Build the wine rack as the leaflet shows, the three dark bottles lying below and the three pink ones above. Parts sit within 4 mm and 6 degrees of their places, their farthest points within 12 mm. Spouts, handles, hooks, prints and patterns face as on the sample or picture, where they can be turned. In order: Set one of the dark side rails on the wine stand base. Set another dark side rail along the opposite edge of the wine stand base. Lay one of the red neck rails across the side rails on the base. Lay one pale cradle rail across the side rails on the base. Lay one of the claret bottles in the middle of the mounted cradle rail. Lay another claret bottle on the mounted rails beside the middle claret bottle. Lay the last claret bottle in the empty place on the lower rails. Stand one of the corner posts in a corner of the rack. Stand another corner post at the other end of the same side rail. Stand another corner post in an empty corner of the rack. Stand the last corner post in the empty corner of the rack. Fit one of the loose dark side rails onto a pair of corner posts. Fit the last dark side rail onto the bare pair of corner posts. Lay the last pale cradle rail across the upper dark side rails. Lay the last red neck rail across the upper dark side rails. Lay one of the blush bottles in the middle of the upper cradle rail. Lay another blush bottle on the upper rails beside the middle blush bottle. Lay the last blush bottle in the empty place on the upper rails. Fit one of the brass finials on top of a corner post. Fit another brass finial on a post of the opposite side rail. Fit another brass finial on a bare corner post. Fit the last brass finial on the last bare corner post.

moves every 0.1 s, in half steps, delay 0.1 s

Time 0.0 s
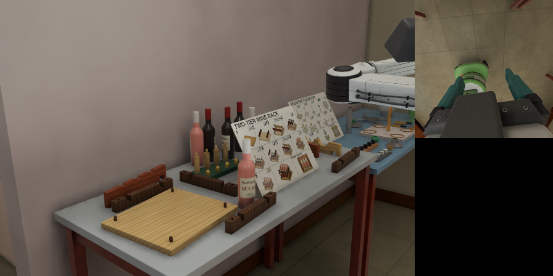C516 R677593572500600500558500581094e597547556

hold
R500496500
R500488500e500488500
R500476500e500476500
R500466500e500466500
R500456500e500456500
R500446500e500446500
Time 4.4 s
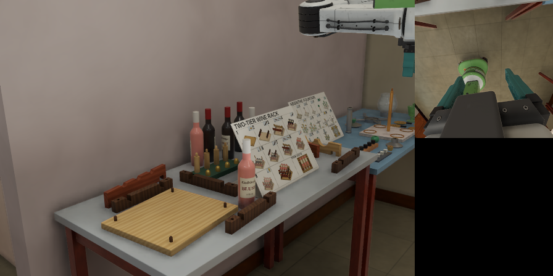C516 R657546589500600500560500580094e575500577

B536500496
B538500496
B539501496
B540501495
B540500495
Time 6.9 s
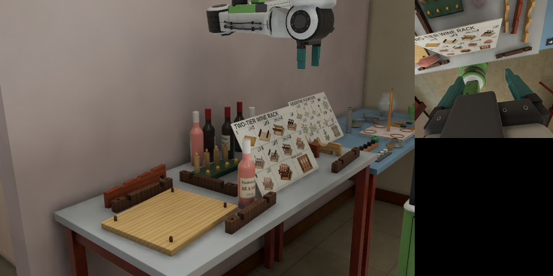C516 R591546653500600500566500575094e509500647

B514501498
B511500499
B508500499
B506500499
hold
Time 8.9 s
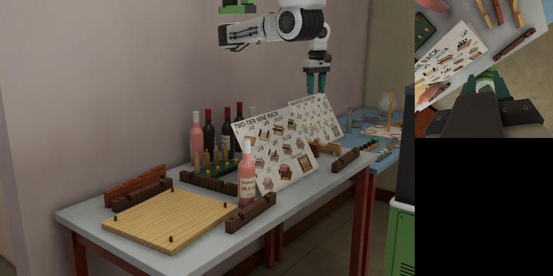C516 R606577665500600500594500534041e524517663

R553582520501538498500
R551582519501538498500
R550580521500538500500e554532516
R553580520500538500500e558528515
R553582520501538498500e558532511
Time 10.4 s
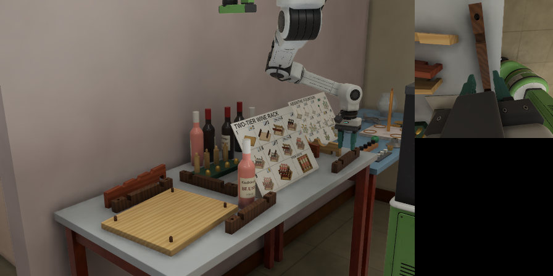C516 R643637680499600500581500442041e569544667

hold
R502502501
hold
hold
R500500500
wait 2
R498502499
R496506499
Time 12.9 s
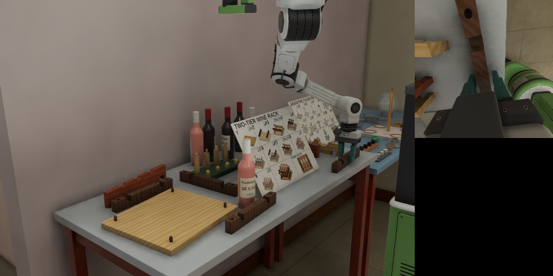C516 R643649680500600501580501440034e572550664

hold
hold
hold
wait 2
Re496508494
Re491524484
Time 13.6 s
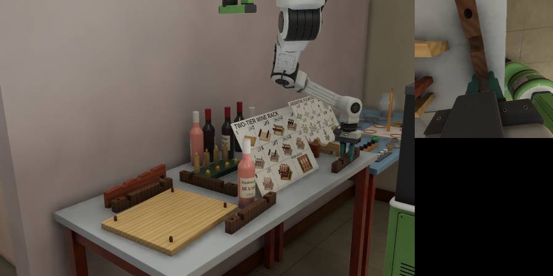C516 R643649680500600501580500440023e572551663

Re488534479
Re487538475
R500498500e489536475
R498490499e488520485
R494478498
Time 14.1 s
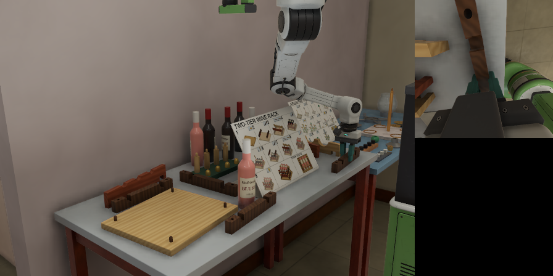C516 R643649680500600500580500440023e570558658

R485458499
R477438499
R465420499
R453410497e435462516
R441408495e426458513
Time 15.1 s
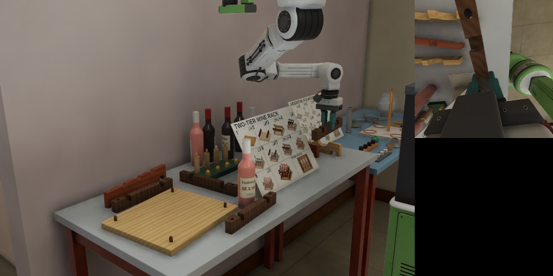C516 R619611678500600501580501440023e540545661

R425414492e425454486
R425414492e426454482
R421416491e426454475
R419422490498498499500e427456467
R415432489498494499500e425460458
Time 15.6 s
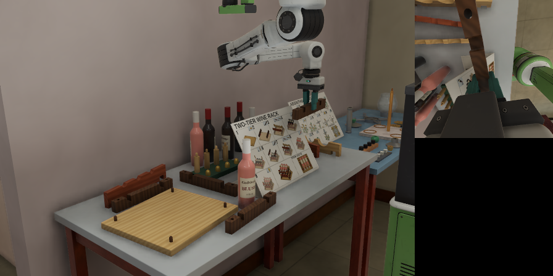C516 R596587676500600501580500440023e516531655

R410446487499490502500e424466449
R402464484499486502500e419480433
R394478482500484500500e420484418
R391488479500480500500
R390494476500478500500
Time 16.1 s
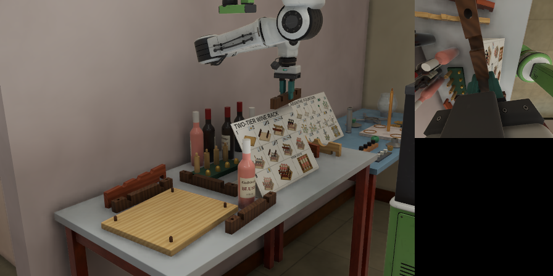C516 R570579671500600501587500451023e496525636

R391498474498478499500
R389500474498476499500
R390500470499476502500e452488391
R391500468499476502500e459484389
R394500465499474502500e468490388
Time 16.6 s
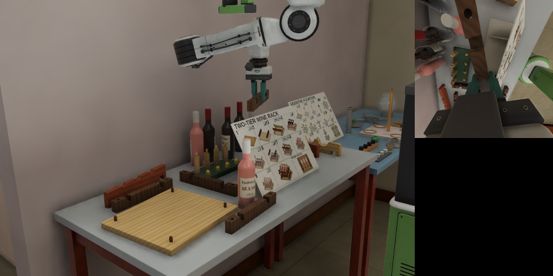C516 R542579664500600500596500470023e482524607

R395500461500472500500e477490387
R396500457500472500500
R398500453500470500500
R401506448500468500500
R406514446499468502500
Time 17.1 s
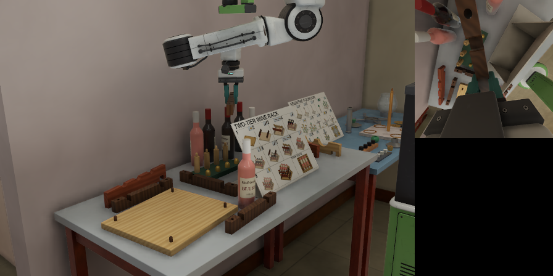C516 R515580652501600500600499497023e478523578

R414526442499470502500e513502405
R421540440500470500500e520510410
R430552439500468500500e526526414
R437562437500468500500e537546420
R445568431500470500500
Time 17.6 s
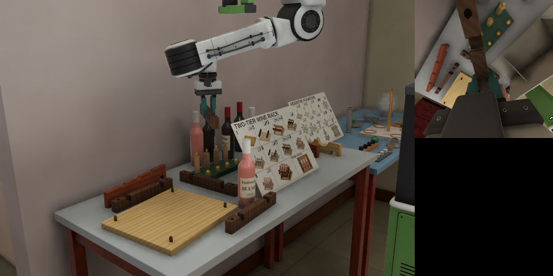C516 R495591636500600500597499525023e485529554

R453570427500468500500
R460570423499468502500
R467570422499468502500
R475570418500468500500
R484570415500466500500e557526437
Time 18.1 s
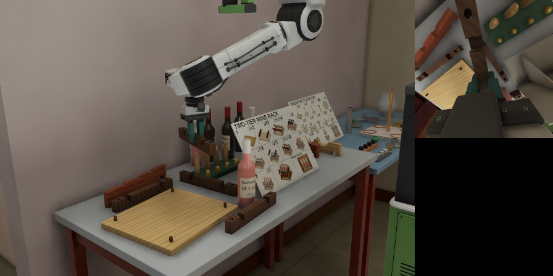C516 R485610616500600501586499551023e498538535

R493570413500468500500e561524438
R502568412500468500500e564522441
R508568412500470500500
R512566413500470500500
R516558425500476500500
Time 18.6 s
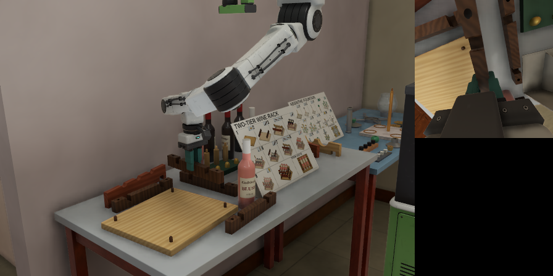C516 R485627596500600501570499572023e511543523

R516546438498480499500
R512532458498486499500
R509520473500490500500
R505510485
hold
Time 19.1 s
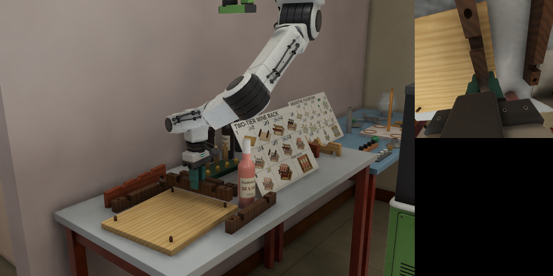C516 R488637583500600501559499581023e524547515

hold
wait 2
R497500501
R497502501
R497504501498500499500
R497508501
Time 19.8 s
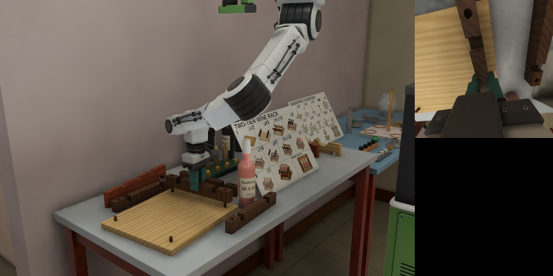C516 R488638583500600500559500581023e524548515

R497512501
R499514502
R499512502
R500510500
hold
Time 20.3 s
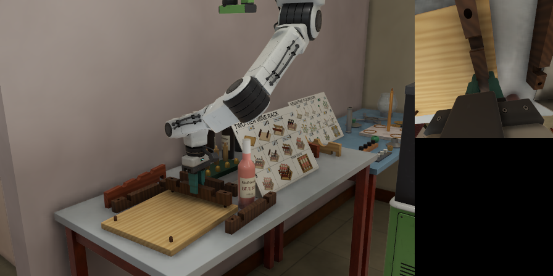C516 R487641584500600500559500581024e524549517

R501504498
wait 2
R501512498
R500522500
R501530498499500502500
R501528498
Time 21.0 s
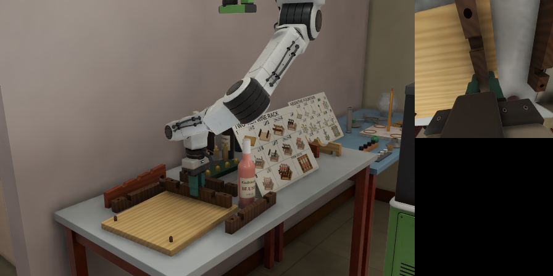C516 R487644584500600500559500581024e524551518

R501524496
hold
R501514498
R501506498
R501504498
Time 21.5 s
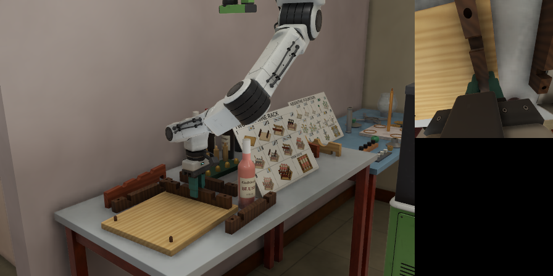C516 R487644584500600500559500581024e524551518

hold
hold
R500502500500500500512
R500500500
hold
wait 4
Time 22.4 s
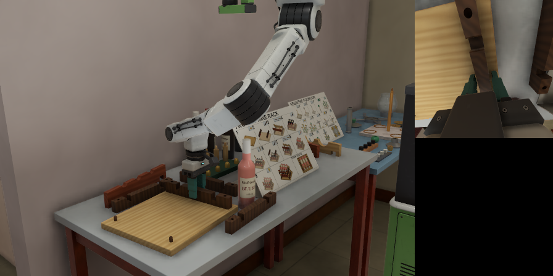C516 R487644584500600500559500581036e524551518

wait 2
R500488500500500500505
R500476500
R499460502
R501448504
R506438519
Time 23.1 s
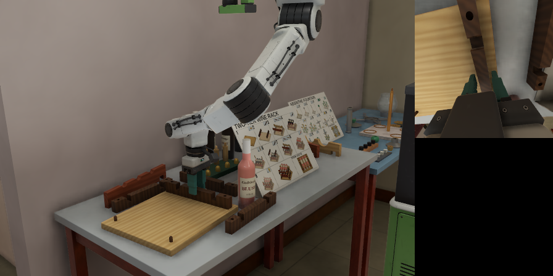C516 R487638584499600500559500581041e523548516

R510440535
R513454557500502500500
R516474573e455508540
R520496587500504500500
R522516594
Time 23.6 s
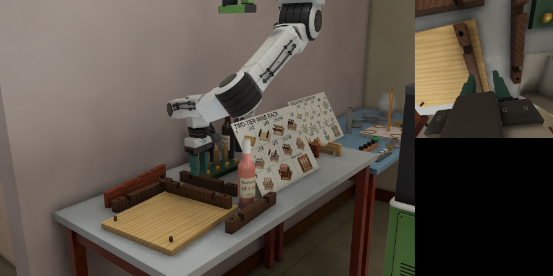C516 R490627597499600500559500580041e515548523

R522532592501502498500
R521544583501502498500
R516546566500502500500
R512540552
R508530534500502500500
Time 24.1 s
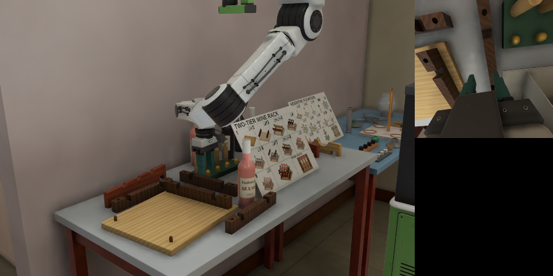C516 R495636618500600500561500579041e509559540

R504522518
R502510507
hold
hold
hold
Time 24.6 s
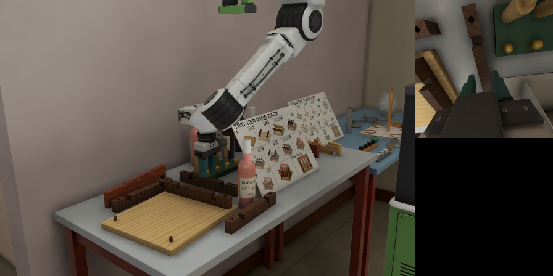C516 R496640622500600500562500579041e509561542

R500506500
R500514500
R500524500
R500530500
R500532500
R502528501
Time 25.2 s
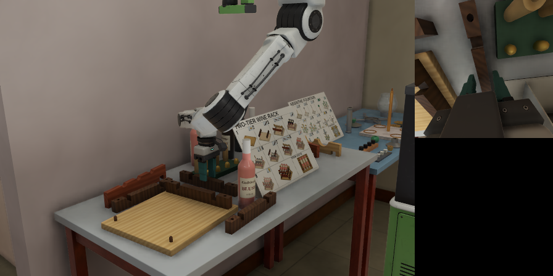C516 R496645621500600500562500579041e510563544

R500518500
R500510500
hold
hold
hold
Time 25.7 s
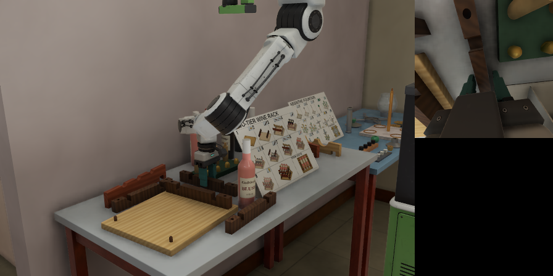C516 R496649622500600500562500579041e511564544

R500500500500500500460
hold
hold
hold
hold
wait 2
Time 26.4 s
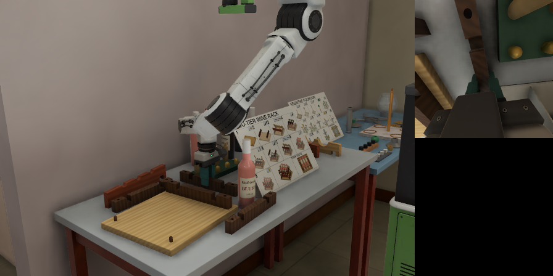C516 R496649622500600500562500579024e511564544

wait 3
R497490495
R495478490
R489462477
R484448465
R475436449
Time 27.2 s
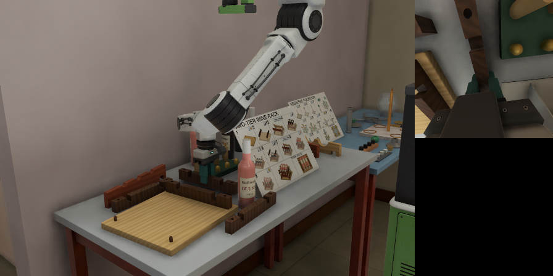C516 R494645619500600500562500579023e511562542

R466430436e499446441
R460436423500498500500e504442436
R458448417e515446437
R454466411e521454442
R451478408e527458446
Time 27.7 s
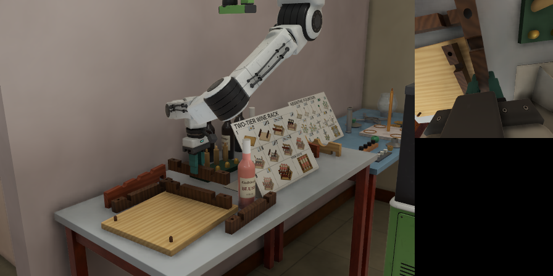C516 R485628600500600500561500579023e513547523

R448490403500498500500
R449498401
R449506401
R449510401499498502500
R449514399
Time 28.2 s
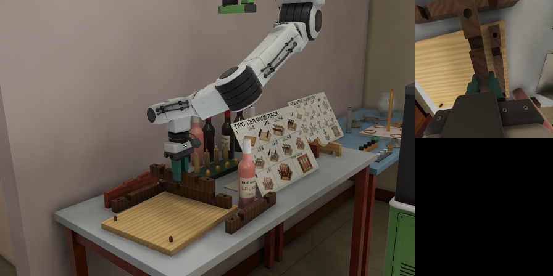C516 R471628575500600500561499580023e521540513

R449518401e513490485
R449520401498498499500e504492493
R449520401e501498498
R450520403e499504502
R451518406e496504505
